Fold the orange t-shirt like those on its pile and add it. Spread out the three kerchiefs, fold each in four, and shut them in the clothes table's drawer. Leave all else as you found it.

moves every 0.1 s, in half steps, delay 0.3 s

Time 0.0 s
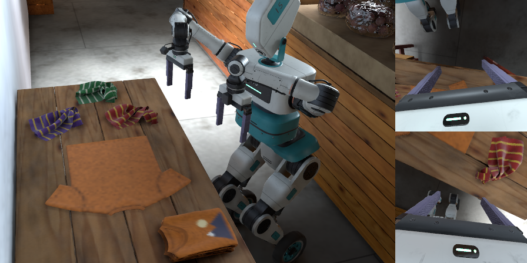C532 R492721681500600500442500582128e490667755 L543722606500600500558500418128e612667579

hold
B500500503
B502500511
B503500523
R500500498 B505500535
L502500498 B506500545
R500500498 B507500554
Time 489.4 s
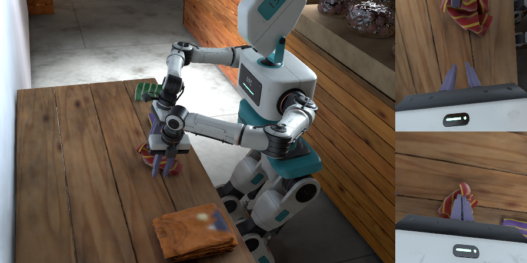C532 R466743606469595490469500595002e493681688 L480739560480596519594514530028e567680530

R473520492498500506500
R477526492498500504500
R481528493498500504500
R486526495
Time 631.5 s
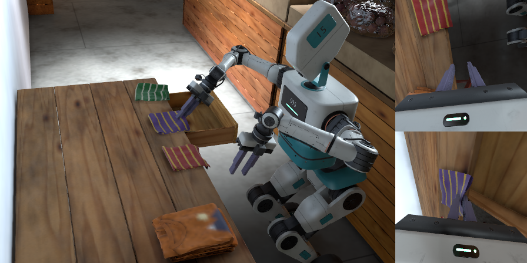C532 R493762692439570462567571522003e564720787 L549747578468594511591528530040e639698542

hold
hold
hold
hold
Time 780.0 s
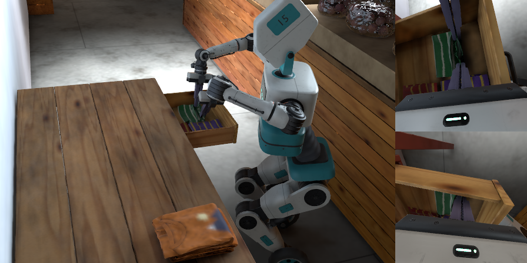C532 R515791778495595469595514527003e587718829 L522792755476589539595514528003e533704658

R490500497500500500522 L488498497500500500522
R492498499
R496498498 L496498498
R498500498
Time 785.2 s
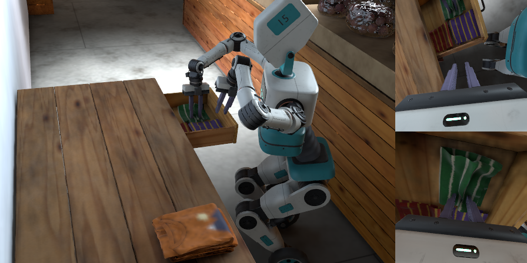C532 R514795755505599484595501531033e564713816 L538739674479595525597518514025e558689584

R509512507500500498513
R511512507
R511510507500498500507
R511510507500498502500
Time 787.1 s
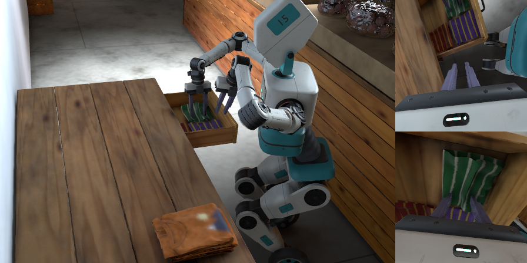C532 R517792757506599484595499531058e568712819 L538739674479595525597518514025e558689584

R522434498500500498495
R530438498500500496500
R536444497502500494495
R542450499502500494500
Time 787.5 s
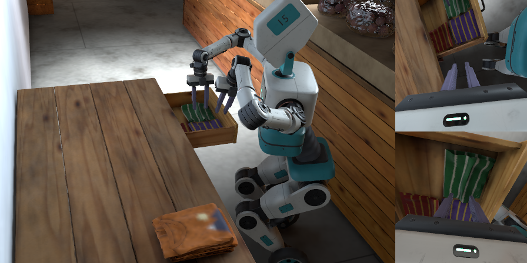C532 R520779757505599484595500531045e571707820 L538739674479595525597518514025e558689584

R544456501502500494500
R530474502
hold
R500500500
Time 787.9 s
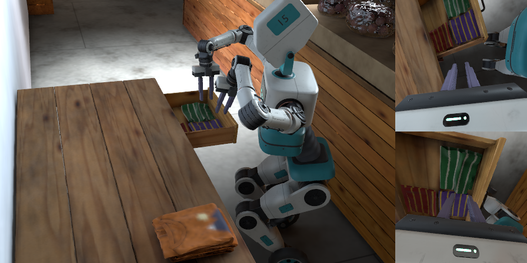C532 R529767756508598485595497531040e575704821 L538739674479595525597518514025e558689584

hold
R506498500500500498487
R536492503500500494500e517494507
R567484507499500490475
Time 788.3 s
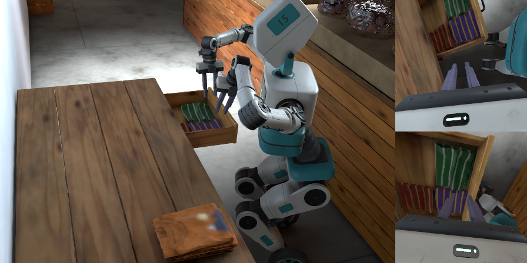C532 R531764756510598485595495531040e575704821 L538739674479595525597518514025e558689584

R579486506499500490500
R577494504499500488494
R577506504499500488500
R574516502501500492492
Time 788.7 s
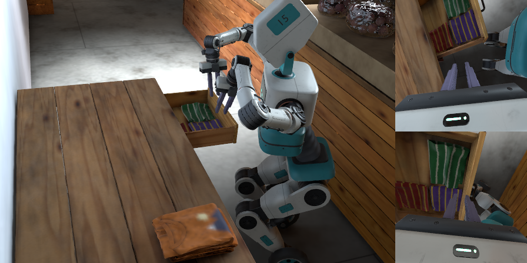C532 R541762757514598485595491531015e581704824 L538739674479595525597518514025e558689584

R564528501501500492500
R546536502501500492500
R526548502
R512558501e506514504
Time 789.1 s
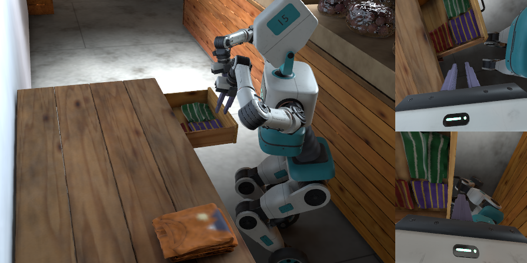C532 R555763758520597485594485531000e587707828 L538739674479595525597518514025e558689584

R506562502e502510500
R502560502
R500552500
R500544500
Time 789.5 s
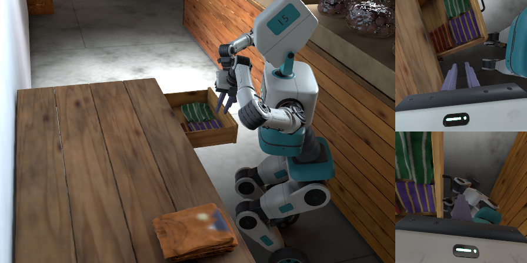C532 R562775758524596485593482531000e590712829 L538739674479595525597518514025e558689584

R498536500
R496528500
R496516500
hold
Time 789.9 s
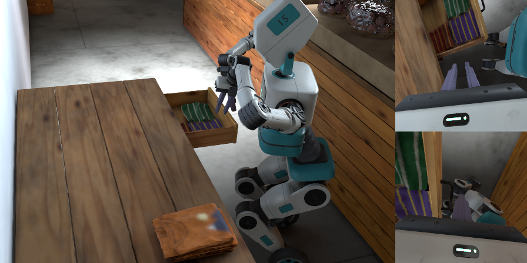C532 R563785759524596485593482531000e590714829 L538739674479595525597518514025e558689584

hold
hold
R494500496502500502500
R488502495
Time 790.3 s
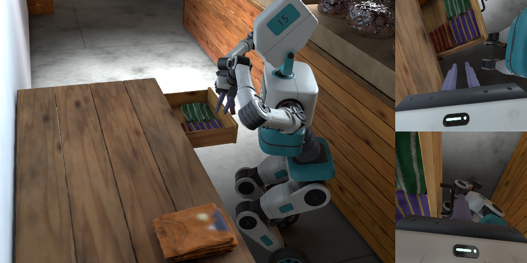C532 R562789759524596485593482531000e589715829 L538739674479595525597518514025e558689584

R484502495500500502500
R484500495498500502500
R479500494498500504500
R473500490498500506500
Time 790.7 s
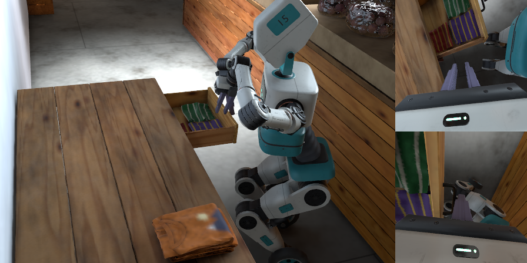C532 R560790758523596486594483531000e587714828 L538739674479595525597518514025e558689584

R465500489498500506500
R459500485496500506500
R451500484497502508500
R446500482497502510500
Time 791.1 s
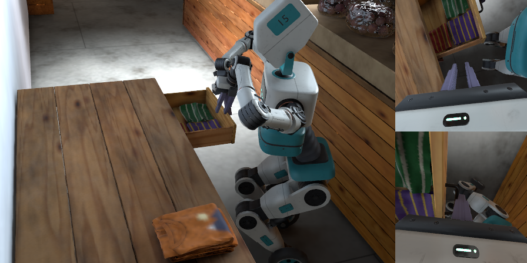C532 R555790756520597486594485531000e584714827 L538739674479595525597518514025e558689584

R440498481497500512500
R436498479497500512500e469490484
R434498477495502512500e468486480
R434498477495500510500
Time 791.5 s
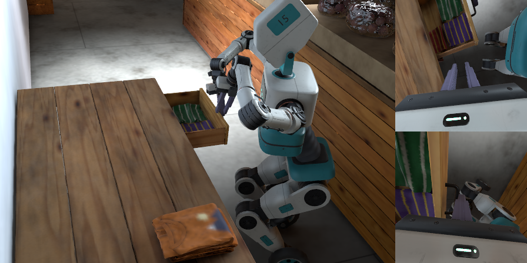C532 R546790753515597484594490531000e580713825 L538739674479595525597518514025e558689584

R434498477495500512500
R434496477495502512500
R434496477495500512500
R434496477495500512500
